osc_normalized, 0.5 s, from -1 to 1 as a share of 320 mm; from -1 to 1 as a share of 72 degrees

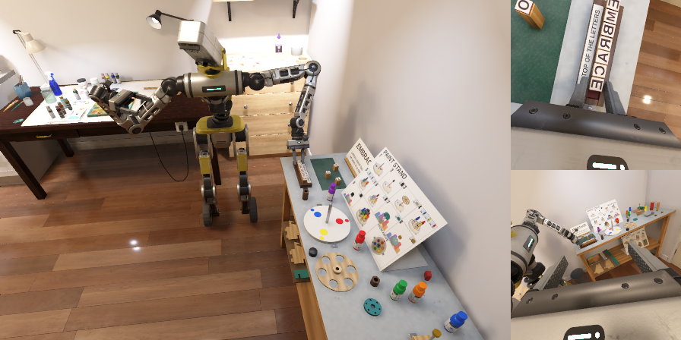R 317 -305 414, 31 93 -19, 95 -32 -3, 110. L 328 419 40, 50 0 -87, 1 -100 0, 30. Base. Camera 1468 98 983, -76 6 -65, 9 100 -2

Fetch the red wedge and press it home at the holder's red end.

[0.000, 0.000, 0.000, 0.000, 0.000, 0.000, -1.00, 0.001, 0.001, 0.061, 0.002, 0.006, -0.007, 0.44, 0.000, 0.000, 0.000]
